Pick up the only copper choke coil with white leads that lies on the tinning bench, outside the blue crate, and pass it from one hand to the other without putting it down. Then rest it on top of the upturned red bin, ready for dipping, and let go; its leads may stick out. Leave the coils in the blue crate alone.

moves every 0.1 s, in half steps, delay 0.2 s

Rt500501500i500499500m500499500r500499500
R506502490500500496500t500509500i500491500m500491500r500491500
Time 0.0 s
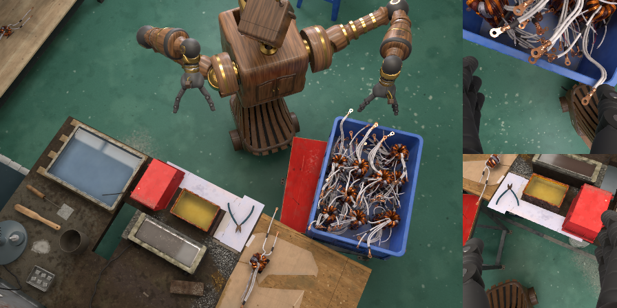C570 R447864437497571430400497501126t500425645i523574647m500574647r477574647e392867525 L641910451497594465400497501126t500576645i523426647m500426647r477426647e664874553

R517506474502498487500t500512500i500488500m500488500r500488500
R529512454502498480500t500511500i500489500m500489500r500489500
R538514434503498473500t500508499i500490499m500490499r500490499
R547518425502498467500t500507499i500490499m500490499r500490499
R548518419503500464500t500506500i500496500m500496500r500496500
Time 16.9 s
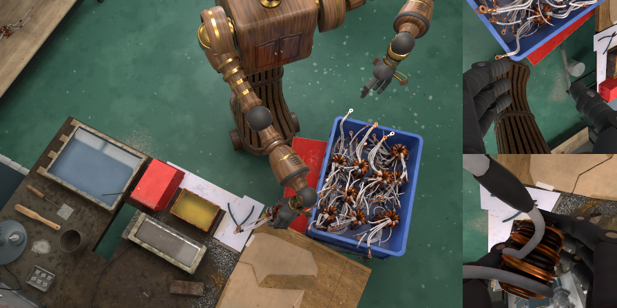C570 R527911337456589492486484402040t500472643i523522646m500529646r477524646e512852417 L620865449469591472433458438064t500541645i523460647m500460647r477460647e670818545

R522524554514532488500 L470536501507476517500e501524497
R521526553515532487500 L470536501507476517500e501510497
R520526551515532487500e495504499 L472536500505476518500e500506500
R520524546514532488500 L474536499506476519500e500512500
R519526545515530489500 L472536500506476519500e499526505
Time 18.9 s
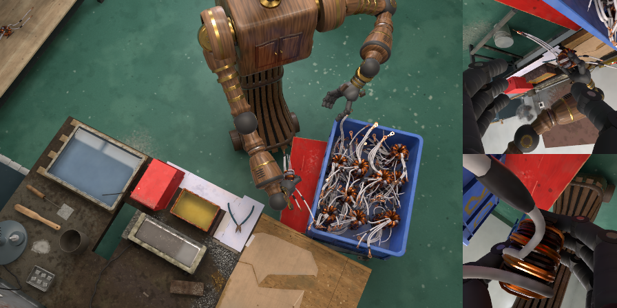C570 R545944386533570563412548493040t500472643i523523646m500529646r477524646e496881426 L589906447445567450543472415071t500545645i523456646m500456646r477456646e647877557

R510534554522528494500 L477528504504474516500
R518536559523528496500 L478528506504476516500
R526540566522528499500 L479530507506474515500
R532544569522528499500 L478530506503474514500
R539548572522526502500 L480528505503474514500
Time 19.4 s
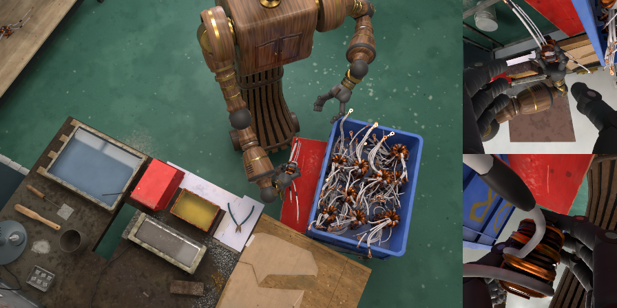C570 R549954401551556565416548524040t500472644i523523647m500529646r477524646e491895440 L584913448448562441565483426071t500545645i523456646m500456646r477456646e627890566

R543550572520526502500 L482528505503472514500
R545548567518522503500 L487528505501476511500
R540544558514518504500 L490526506502480508500
R529536543507512505500 L493520504501484506500
R517526530505506504500 L494514501500488504500
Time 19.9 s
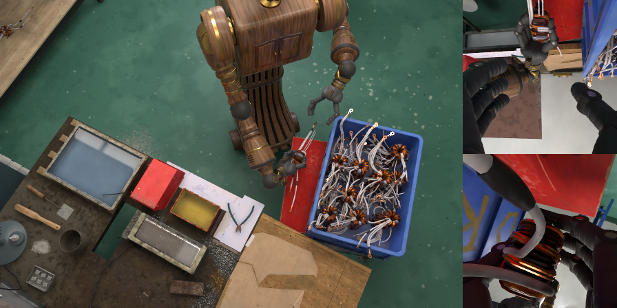C570 R561967419564546562423539551040t500472644i523523647m500529646r477524646e493903454 L580921449456558431582494443071t500545645i523456646m500456646r477456646e603897574

R507512512
hold
hold
hold
R498496501
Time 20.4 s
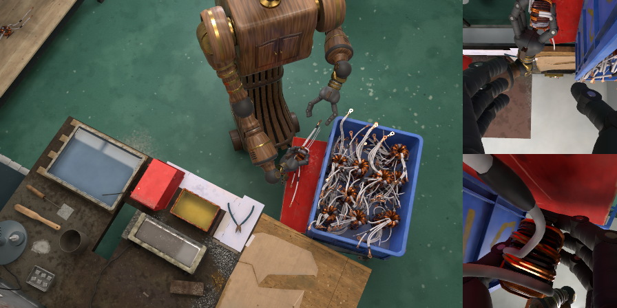C570 R563972423565546561424537553040t500472644i523523647m500529646r477524646e494903456 L579923449459557429585495447071t500545645i523456646m500456646r477456646e596897576

hold
R498496501497502499500
L498498501
R500498500500500500500
hold
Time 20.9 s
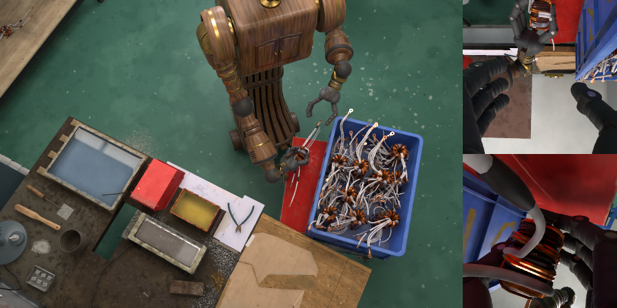C570 R563971424565546560424537554040t500472644i523523647m500529646r477524646e494904457 L579923449459557429585495447071t500545645i523456646m500456646r477456646e596897576

hold
hold
R498500501
R499504503
R499506503
R500508500i500482493m500478492r500477491
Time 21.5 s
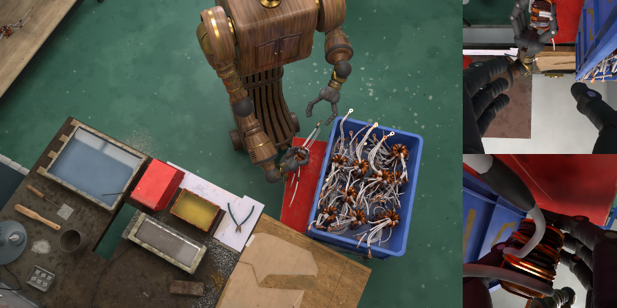C570 R563972423565546560424537554040t500472644i523523647m500529646r477524646e494903456 L579923449459557429585495447071t500545645i523456646m500456646r477456646e596897576

R500508500
R500508500
R498508501
R498506501
R500504500
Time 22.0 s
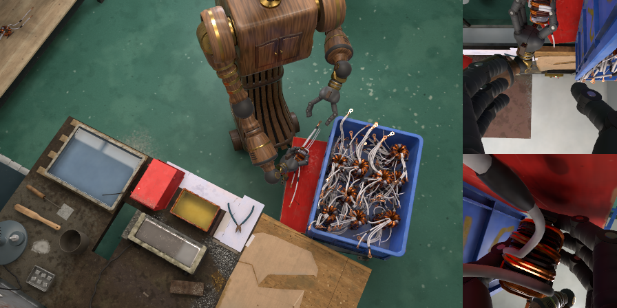C570 R563975424565546560424537554040t500472644i523522647m500529646r477524646e494902454 L579923449459557429585495447071t500545645i523456646m500456646r477456646e596897576

R500502500
R500504500
R500496500
hold
hold
